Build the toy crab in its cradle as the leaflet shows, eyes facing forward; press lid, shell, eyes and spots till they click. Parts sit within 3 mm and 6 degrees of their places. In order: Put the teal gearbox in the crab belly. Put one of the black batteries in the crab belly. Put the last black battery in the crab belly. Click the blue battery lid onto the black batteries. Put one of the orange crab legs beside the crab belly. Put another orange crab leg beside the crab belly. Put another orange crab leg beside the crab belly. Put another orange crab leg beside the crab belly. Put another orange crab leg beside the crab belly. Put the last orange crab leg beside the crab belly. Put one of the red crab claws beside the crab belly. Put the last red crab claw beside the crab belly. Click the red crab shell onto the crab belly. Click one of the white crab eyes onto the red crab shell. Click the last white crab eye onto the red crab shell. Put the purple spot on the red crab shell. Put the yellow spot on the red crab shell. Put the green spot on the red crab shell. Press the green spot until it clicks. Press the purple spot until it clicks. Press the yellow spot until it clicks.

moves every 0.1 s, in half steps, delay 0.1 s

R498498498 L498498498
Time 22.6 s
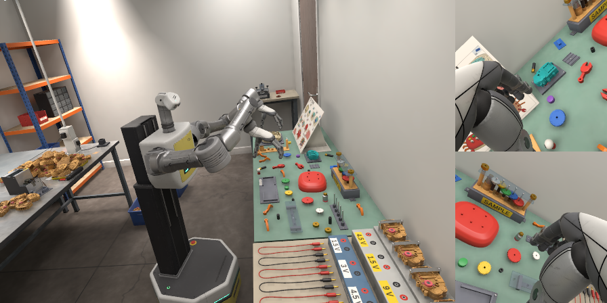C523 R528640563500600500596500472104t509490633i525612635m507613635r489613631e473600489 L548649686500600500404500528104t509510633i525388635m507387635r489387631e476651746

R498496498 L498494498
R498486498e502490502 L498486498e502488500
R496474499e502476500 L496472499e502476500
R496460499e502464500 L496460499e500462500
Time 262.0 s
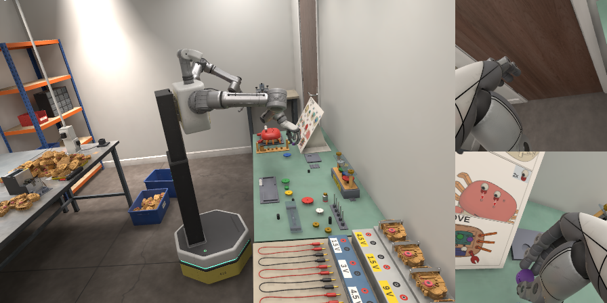C523 R582676686501600500581500442016t515532634i526563635m506564635r489545563e551591619 L525658835500600500410500457104t506538615i525358612m507357613r489357609e436554846

R457436626500444500500t502520493r500501498e515466569
R455462627500442502500t502520494e510480573
R457484624500442502500t502520494i498491497m499491496r500502499e508492576
R457494624502442500500t502520493e504502576
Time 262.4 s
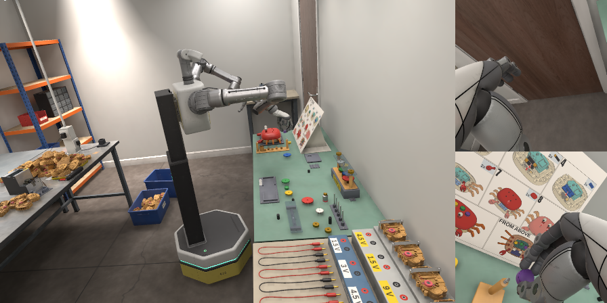C523 R573665712500600499598500478015t516532634i525563635m507564635r489546561e554583632 L525658836500600500410500457104t506538615i525358612m507357613r489357609e436555846

R455498627502442500500t502520493e502506579
R455500625502444502500t502520493e496510576
R458506618502446502500t501519494e495510574
R462512607504450499500t501519494e492514564
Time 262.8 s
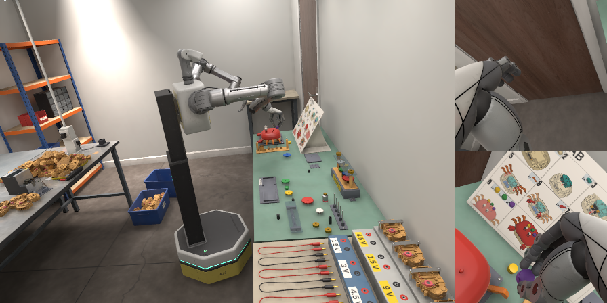C523 R563665741500600499597500523015t516533634i526563635m506564635r489547560e554583653 L525658835500600500410500457104t506538615i525358612m507357613r489357609e436555846

R472530579504462499500t501519494
R481544549502476500500t501519493
R491542522502488502500t501519493
R497528507t501519494
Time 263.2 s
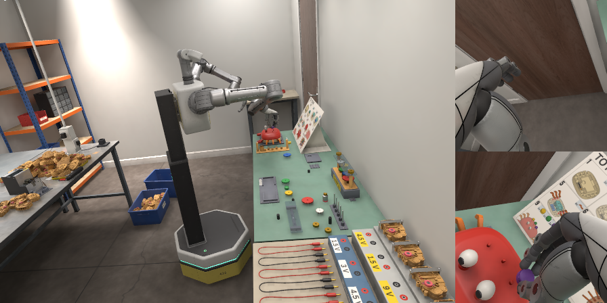C523 R559672754500600499591500542015t516533633i526563635m506564635r489547560e552589661 L525658835500600500410500457104t506538615i525358612m507357613r489357609e436555846

R500514498t501519494
Rt501519494
Rt501519494
Rt501520494
Rt501520494
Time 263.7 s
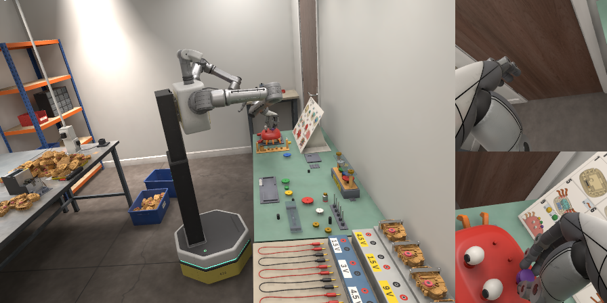C523 R559674754500600500591500542015t516532633i525563635m506564635r489547560e552591661 L525658835500600500410500457104t506538615i525358612m507357613r489357609e436555846

R499498496t501520494
R499498494t501519493
R499498494t501519493
Rt500519493
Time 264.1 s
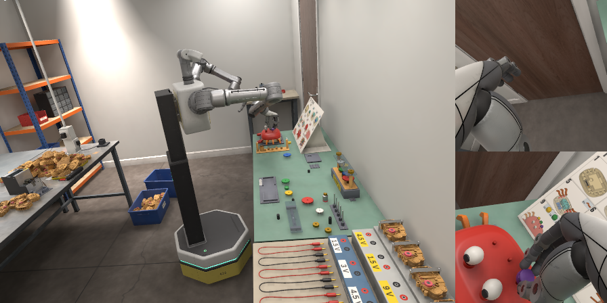C523 R559674754500600500591500542015t516533634i525563635m506564635r489547560e552591660 L525658835500600500410500457104t506538615i525358612m507357613r489357609e436555846

Rt500519494
Rt500519494
Rt500519494
R498500498t500519494
R496504499t500520494
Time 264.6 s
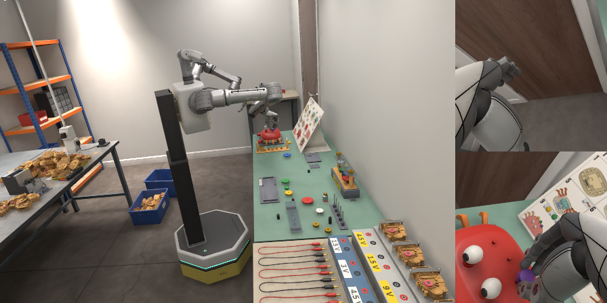C523 R559674754500600500591500542015t516532633i525563635m506564635r489547560e552591660 L525658835500600500410500457104t506538615i525358612m507357613r489357609e436555846

R496506499t500520494
R498508498t500520494
R499508496t500519494
R497506496t500519494
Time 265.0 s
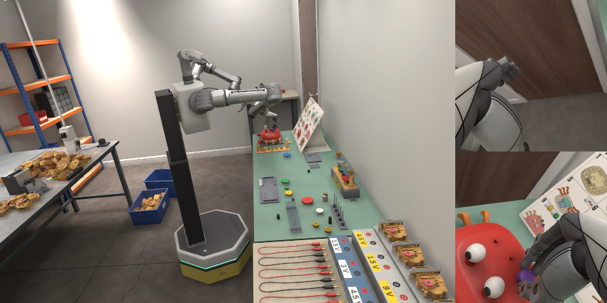C523 R559676754500600500591500542015t516532634i525563635m506564635r489547560e552592660 L525658835500600500410500457104t506538615i525358612m507357613r489357609e436555846

R497506496t500520494
R500506498t500520494
R500506498t500520494
R500506498t499516495i499492497m500493497
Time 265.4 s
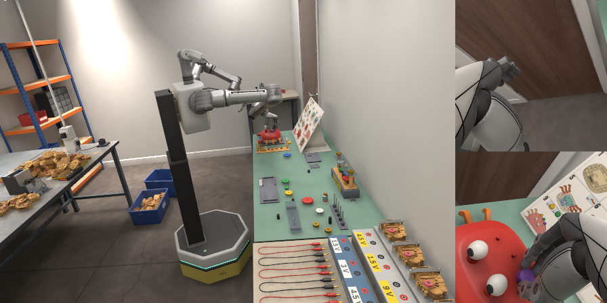C523 R559677754499600500591500542015t516532634i525563635m506564635r489547560e552593661 L525658835500600500410500457104t506538615i525358612m507357613r489357609e436555846

R499504496t499514496i499493498m501494498
Rt499517495i498492497m500493497
R499502496t499519494i498491497m500491496
Rt499519494e499498506
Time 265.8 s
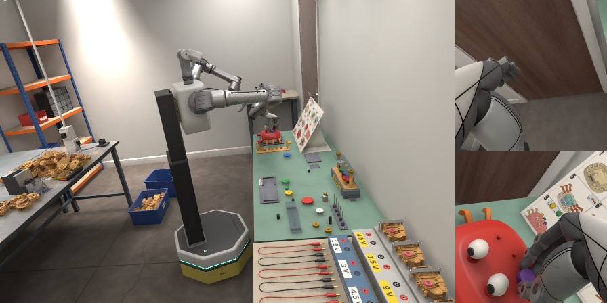C523 R559678754500600500591500542015t516532634i526563635m506565635r489547560e552594661 L525658835500600500410500457104t506538615i525358612m507357613r489357609e436555846

Rt499519493i498490496
Rt499519493
Rt499519493
Rt499510497i499495498m500495498
Rt500500501i500500501m500500501
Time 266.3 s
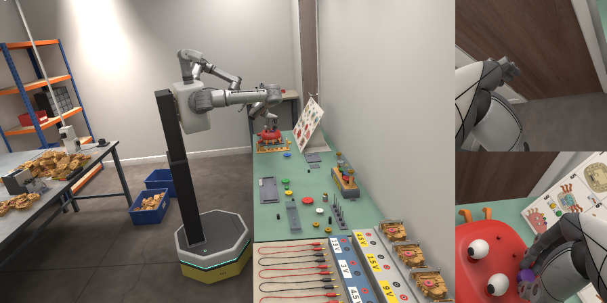C523 R559678754500600500591500542018t515531634i526564636m507565636r489547560e552593661 L525658835500600500410500457104t506538615i525358612m507357613r489357609e436555846

Ri500501500m500501500
Rt500499500i500501500
Rm500501499
Ri500501500m500501500
Rt499496500i500505500m500506500
Rt499491500i500513499m500511500r500498505
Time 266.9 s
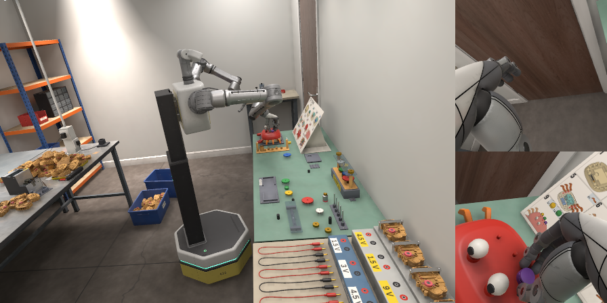C523 R559678754500600500591500542020t515530634i527565635m507567635r489547560e552593661 L525658835500600500410500457104t506538615i525358612m507357613r489357609e436555846

Rt498489500i499516500m500512500
Rt498489500i499514500m500511500r500499506
Rt499494500i499507500r500499506
Rt500499500i500502500
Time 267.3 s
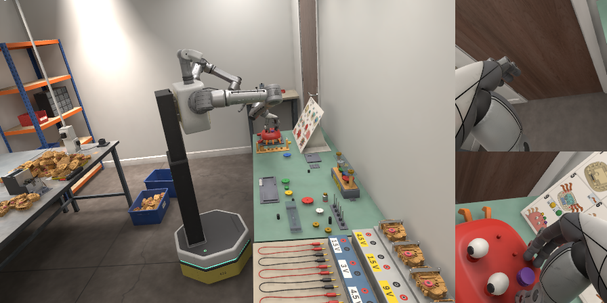C523 R559678754500600500591500542045t513519634i526581635m507580635r489545565e552593661 L525658835500600500410500457104t506538615i525358612m507357613r489357609e436554846

Rr500499504
Rr500499502
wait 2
R500496498
R500494498
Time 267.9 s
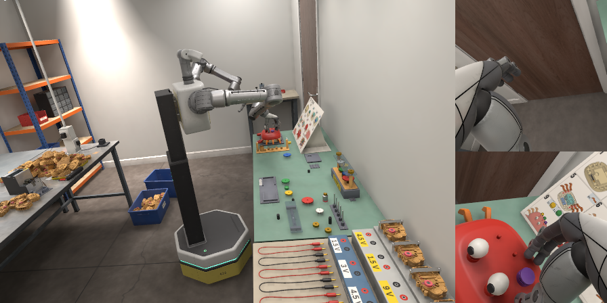C523 R559678754500600500591500542049t513518634i526583635m507583635r489543571e552593661 L525658835500600500410500457104t506538615i525358612m507357613r489357609e436554846

R500488498
R497476496
R501462494500498500500
R508452489500496500500
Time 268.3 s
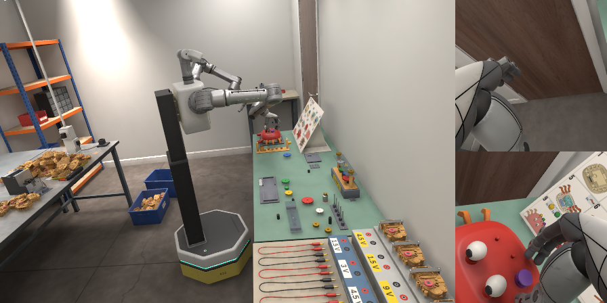C523 R559675754500600500591500542049t513518634i526583635m507583635r489543571e552590660 L525658835500600500410500457104t506538615i525358612m507357613r489357609e436554846

R528460473500488500500e509464466
R557482452500478500500e508472438 Le508500499
R580520433500470500500e508498420
R595556422500466500500e503524417
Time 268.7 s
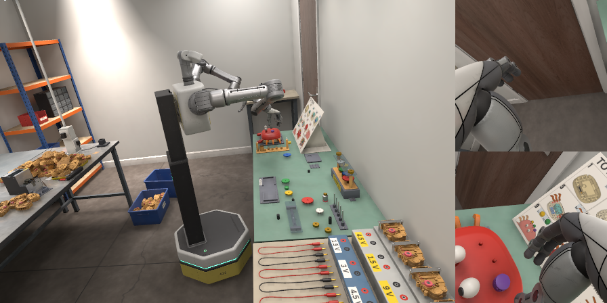C523 R565669749500600500587500550049t513518634i526583635m507583635r489543571e554585653 L525658836500600500410500457104t506538615i525358612m507357613r489357609e435555846

R585584426500468500500e500546435
R564584445502476500500e495550458
R537566468502486500500
R516538483502494498500
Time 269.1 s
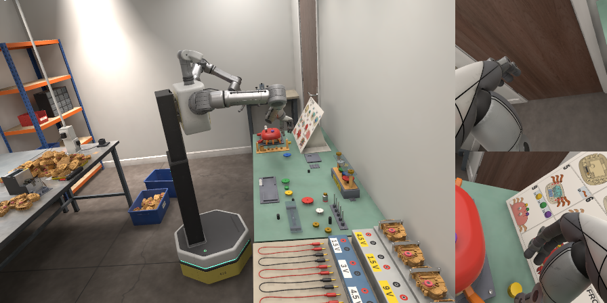C523 R583685735500600500574501568049t513518634i526583635m507583635r489543571e554593639 L525658835500600500410500457104t506538615i525358612m507357613r489357609e436554846

R503522493
hold
R498500498500500500500
hold
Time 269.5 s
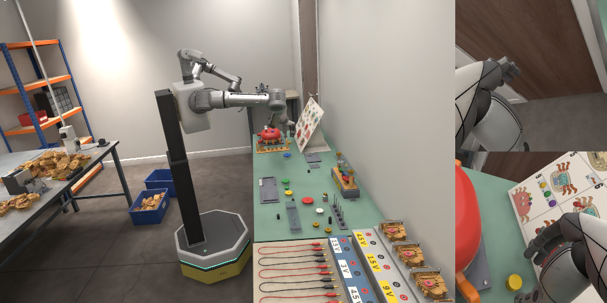C523 R584689734500600500573500569049t513518634i526583635m507583635r489543571e553596638 L525658835500600500410500457104t506538615i525358612m507357613r489357609e436554846

hold
R498502498t500503500i500497500m500497500
R498508498t501505500i500495500m500496500
R497518496m500496500
R497522496t501504500i500495500m500496500
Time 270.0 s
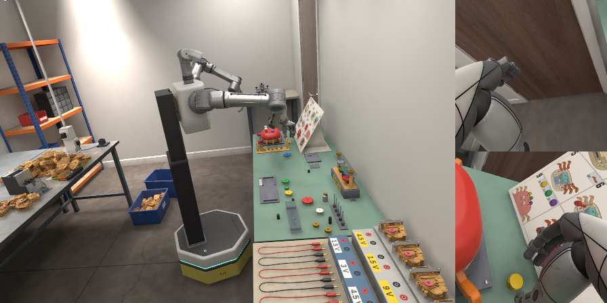C523 R584690734500600500573500569042t514521634i526579635m507580635r489543571e553598638 L525658835500600500410500457104t506538615i525358612m507357613r489357609e436554846

R496526499t500503500i500496500m500496500
R496524499t500503500i500496500m500496500
R498518498t500503500i500496500m500496500
R499510496t500503500i500496500m500496500
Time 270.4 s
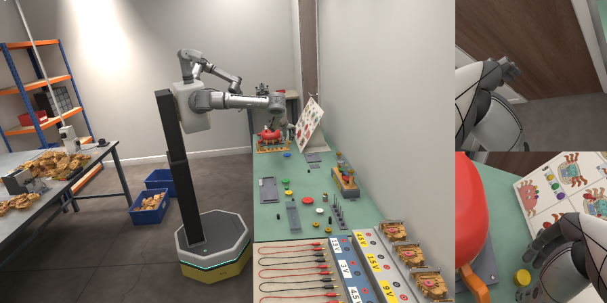C523 R584695734500600500572500569034t514525634i526574635m506575635r489543571e552602639 L525658835500600500410500457104t506538615i525358612m507357613r489357609e436554846

R500504498t500503500i500496500m500496500
Rt501503500i500496500m500496500
Rt501503500i500496500m500496500
Rt501504500i500495500m500496500
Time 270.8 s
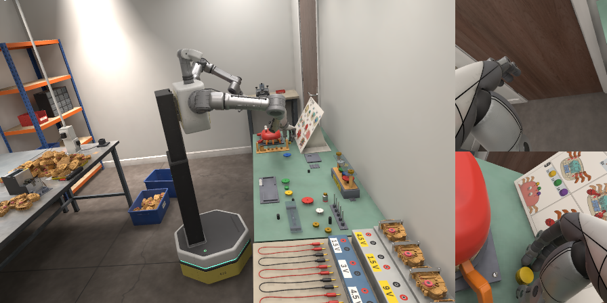C523 R584697734500600500572500569025t515528634i526569635m506570635r489543571e552603639 L525658835500600500410500457104t506538615i525358612m507357613r489357609e436554846

Ri500495500m500496500
Rt501504500i500495500m500496500
Rt500499500i499500500m500496500
Rt500501500i499499500m501500500
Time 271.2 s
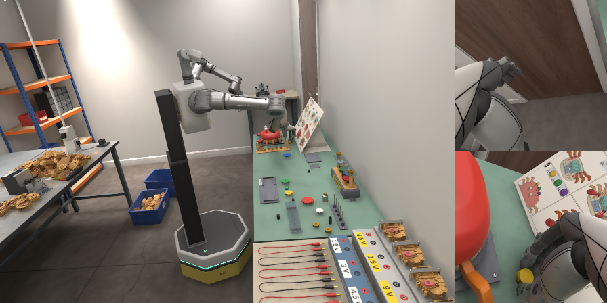C523 R584697734500600500573500569019t515531634i526565636m506566635r489543571e552603639 L525658835500600500410500457104t506538615i525358612m507357613r489357609e436554846

Rt501509498i499495498m500498498r500500499
Rt502516496i499492498m500495498r500500497
R498498498t501516495i499492497m499494497
Rt501515496i499491498m500494498r500500497
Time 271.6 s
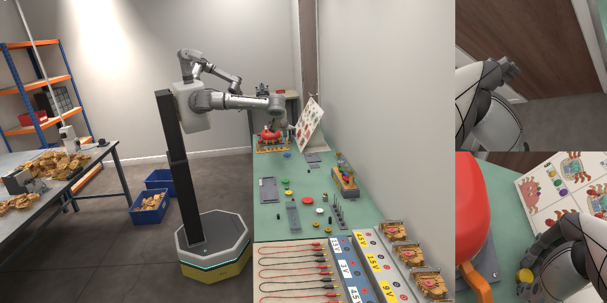C523 R584696734500600500573500569017t515532634i526565635m507565635r489543570e552603639 L525658835500600500410500457104t506538615i525358612m507357613r489357609e436554846

Rt501515496i498491497m500493497r500500497
R498498498t501515496r500500497
Rt501516496i498491497r500500497
Rt501516495r500501497
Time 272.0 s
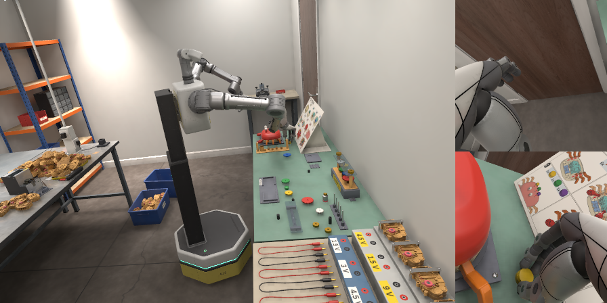C523 R584696734500600500573500569016t516532634i525564636m507564635r489543566e552603639 L525658835500600500410500457104t506538615i525358612m507357613r489357609e436554846

R498496498t501517495m499493497r500501497
R498488498t501517495i498490497r500501497
R498466498t501518495e507470503
R498436498t501518494i498490496m500493497r500501498e510444500
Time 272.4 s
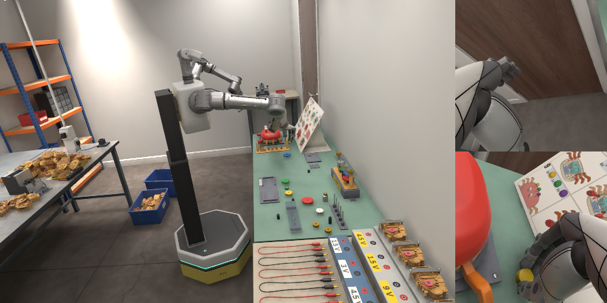C523 R584696734500600500573500569015t516533634i526564636m506564635r489544562e552602639 L525658835500600500410500457104t506538615i525358612m507357613r489357609e436554846

R491410509500498500500t501519494i498489496m500492497e509424503
R478396530500494500500t500510496i499495498m500495498r500502499e507418519 Le506502501
R462396557500490500500t500508497m500497499e505420544 Le504504501
R443410586500488502500t498490504i501503502m501504504r500498511e499432573
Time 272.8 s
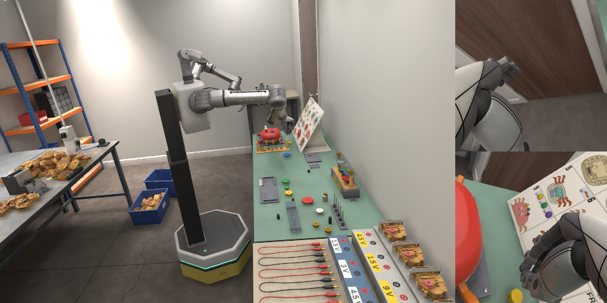C523 R581677739501600500571499571000t518547630i524557633m506556631r489546560e554585642 L525658835500600500410500457104t506538615i525358612m507357613r489357609e436555846

R432428608498484502500t498493504i501501502m501502504r500497511
R425456615498482500500t499496503i501499501
R438482593500486500500t500502501i501496500m500496500
R465492548502492500500t501504501m500497500
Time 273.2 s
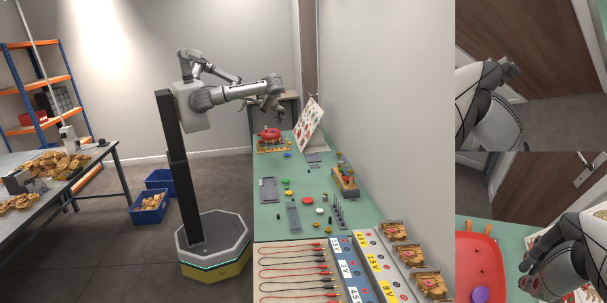C523 R569665758500600499563501577002t517540634i525558635m507558635r489544571e553578656 L525658836500600500410500457104t506538615i525358612m507357613r489357609e436554846

Ri500498500
Rt501504500
Rt501508497i499496499m499496498r500500499
Rt502516494i498492497m499492496r500500497
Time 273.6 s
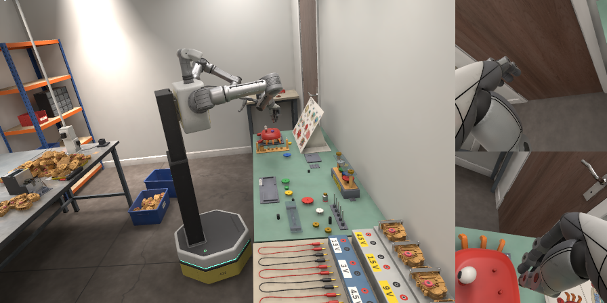C523 R565664764500600500561500579000t517544635i526556635m507555635r489544571e552578661 L525658835500600500410500457104t506538615i525358612m507357613r489357609e436554846

Rt501515494i498491497
R501492494t500509496i498496498m500498498
R506482485500502500500t498493499i500511501m501512501r500500501
R518476463500504500500t496477500i500523501m500521501r500500503
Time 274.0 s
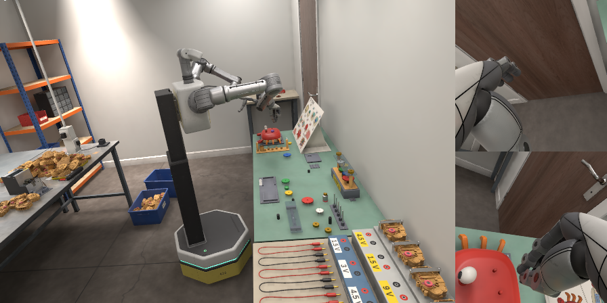C523 R565664764500600500561500579000t518546634i526555635m507553634r489544568e552578660 L525658836500600500410500457104t506538615i525358612m507357613r489357609e436554846

R534478436500508500500t495473501i502527501m500522501
R550506407500512500500i500518499m499520501e509502426
R561544389500516500500i499508499e507532416
R561580389500514500500e504558422
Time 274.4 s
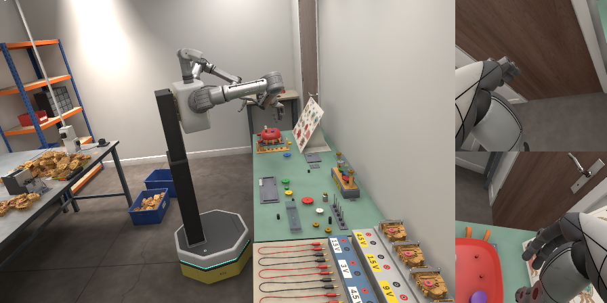C523 R573663750500600500566500575045t514520634i527582636m507580635r489544571e554578645 L525658835500600500410500457104t506538615i525358612m507357613r489357609e436554846

R555598400500512500500e498570434
R539594427500510500500
R521584456
R507564481
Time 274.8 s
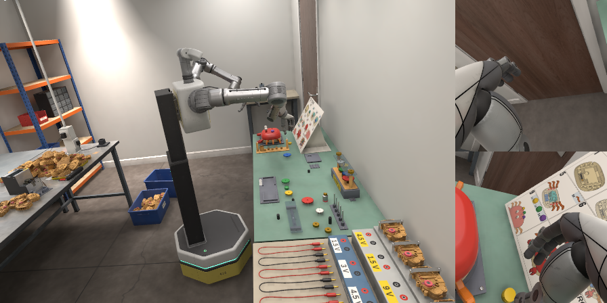C523 R583679733500600500571500570049t513518634i526583635m507583636r489544571e554588635 L525658835500600500410500457104t506538615i525358612m507357613r489357609e437553846

R501534494
R498512498
hold
L499496496
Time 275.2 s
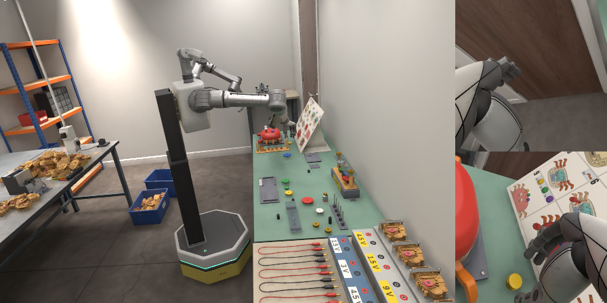C523 R584689731500600500572500569049t513518634i526583635m507583636r489544571e553596634 L525658836500600500410500457104t506538615i525358612m507357613r489357609e437554846

R500498498
Rt500502500i500499500m500499500 Le500512498
R498502498500502500500t501505500i500496500m500496500
R498506498t501506500i500495500m500495500
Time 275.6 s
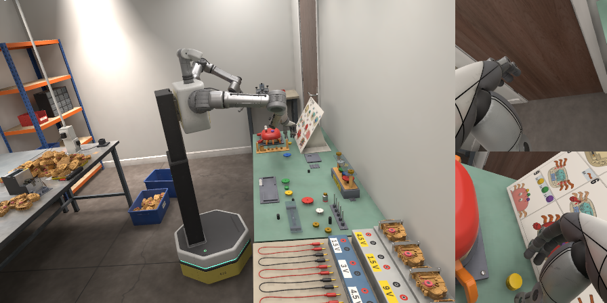C523 R584689731500600500572500569045t514520634i526582636m507582635r489544571e553597634 L525658835500600500410500457104t506538615i525358612m507357613r489357609e436555846

R498510500i500495500m500495500
R498522498t501504500i500495500m500495500
R498526500t501504500i500495500m500495500
R498526500i500495500m500495500
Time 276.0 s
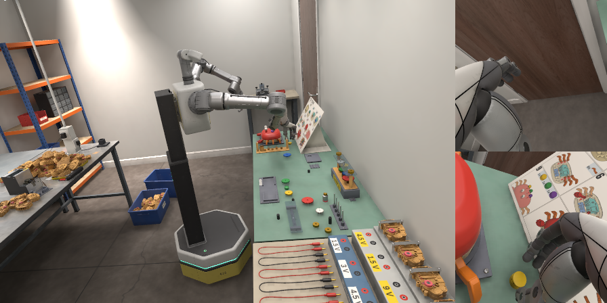C523 R584693731500600500573500569033t515526634i526575636m507575636r489544571e552601635 L525658835500600500410500457104t506538615i525358612m507357613r489357609e435555846

R498522498t501504500i500495500m500495500
R498514498t501504500i500495500m500495500
R498506498t501504500i500495500m500495500
Rt501504500i500495500m500495500
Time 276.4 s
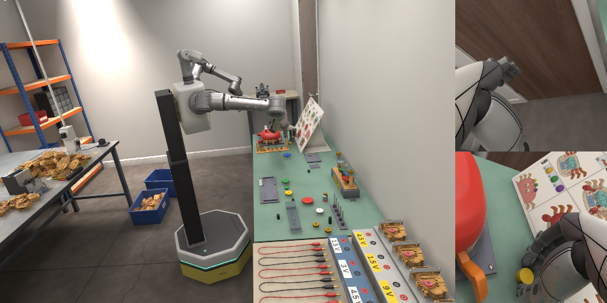C523 R584697731500600500573500569022t515531634i526569636m507569636r489544571e552604636 L525658835500600500410500457104t506538615i525358612m507357613r489357609e435555846

Rt501504500i500494500m500495500
Rt500501500i500494500m500494500
Ri500499499m500499499
Rt501511497i499496498m500496497r500500499
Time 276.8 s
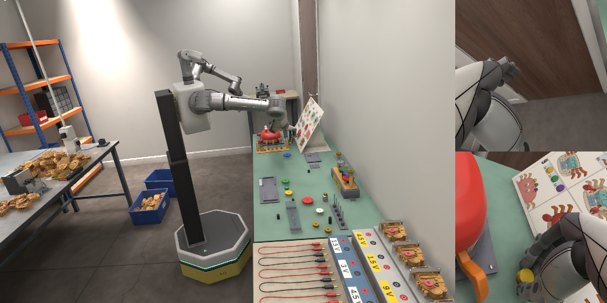C523 R584696731500600500573500569018t515531635i526564636m507565636r489544571e552604636 L525658835500600500410500457104t506538615i525358612m507357613r489357609e435555846

Rt502520494i499494497m500494496r500500497
Rt502523492i498491497m500491496
Rt502521493i498490497r500500497
R498494498t502520494m499490496r500500497
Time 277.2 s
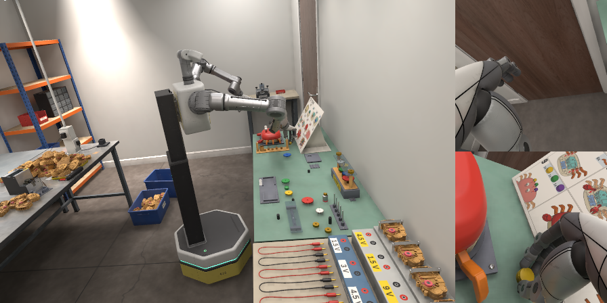C523 R584697731500600500573500569015t516534634i526565635m507566635r489544568e552604636 L525658835500600500410500457104t506538615i525358612m507357613r489357609e435555846

R498484498t502520494r500500497
R498460498t502520493r500500497
R498430498t502520493i498489496r500501497e510442500
R490406514500498500500t502520493r500501497e509424509
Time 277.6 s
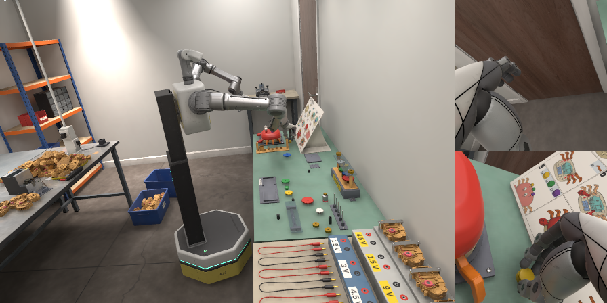C523 R584691731500600500573500569015t516534634i526564636m506565635r489544565e552602635 L525658835500600500410500457104t506538615i525358612m507357613r489357609e435555846

R475394536500494500500t501520493r500501497e508414525 Le508500501
R458396567500490500500t501520493e508418553
R442412594498486500500t501520493r500501498
R431434614498484502500t501520493
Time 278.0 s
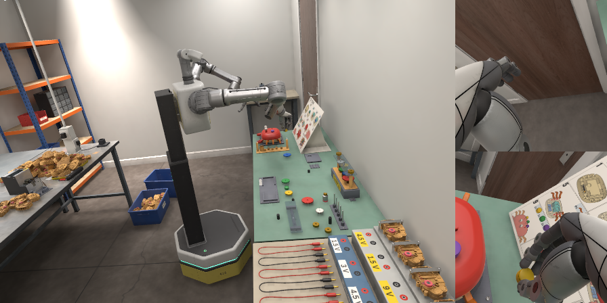C523 R577669744500600500568500573014t516534634i526564635m506565635r489545561e554582643 L525658835500600500410500457104t506538615i525358612m507357613r489357609e435555846

R424464621500484502500t501520493r500502499e491480609
R430484610500484500500t501520493e486496605
R442494592500486500500t501520493e484502590
R459498563502490500500t501520493e486508565
